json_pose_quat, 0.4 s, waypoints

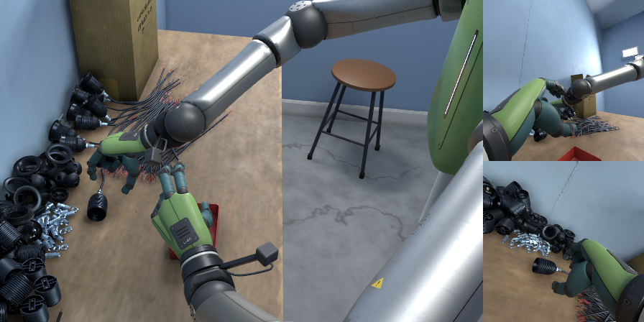R 689 52 69, 27 10 -96, 96 4 27, 36, tips 15 12 124, 15 82 125, 6 44 74, -10 40 66, -22 39 59. L 484 129 172, 27 -92 -28, -63 5 -78, 69, tips 15 -5 124, 24 -89 125, 6 -89 125, -10 -40 66, -22 -39 60. Camera 270 709 714, 17 -77 -61, -96 -26 6
{"right": {"position": [0.689, 0.052, 0.069], "rotation": [0.064, 0.680, 0.720, 0.128], "gripper": 0.036, "thumb": [0.015, 0.012, 0.124], "index": [0.015, 0.082, 0.125], "middle": [0.006, 0.044, 0.074], "ring": [-0.010, 0.040, 0.066], "little": [-0.022, 0.039, 0.059]}, "left": {"position": [0.484, 0.129, 0.172], "rotation": [0.100, 0.354, -0.719, 0.590], "gripper": 0.069, "thumb": [0.015, -0.005, 0.124], "index": [0.024, -0.089, 0.125], "middle": [0.006, -0.089, 0.125], "ring": [-0.010, -0.040, 0.066], "little": [-0.022, -0.039, 0.060]}}

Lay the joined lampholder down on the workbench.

{"right": {"position": [0.646, 0.035, 0.121], "rotation": [0.062, 0.680, 0.720, 0.127], "gripper": 0.045, "thumb": [0.015, 0.005, 0.124], "index": [0.015, 0.089, 0.125], "little": [-0.021, 0.039, 0.059]}, "left": {"position": [0.485, 0.129, 0.172], "gripper": 0.070, "thumb": [0.015, -0.004, 0.124], "index": [0.024, -0.088, 0.125], "little": [-0.022, -0.040, 0.058]}}
